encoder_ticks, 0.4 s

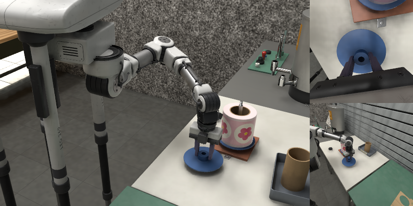R joints -81 91 104 131 -82 -79 -134, 579 102 44, -1 -1 -100, 99 -11 -1, 42. Torso joints 643. Base. Camera 755 -974 867, -28 82 -49, 94 33 0
1122,3085,3228,3537,1111,1150,528,42,643,0,0,2048

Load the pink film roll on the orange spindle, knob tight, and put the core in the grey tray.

1118,3095,3207,3543,1091,1140,529,31,643,0,0,2048
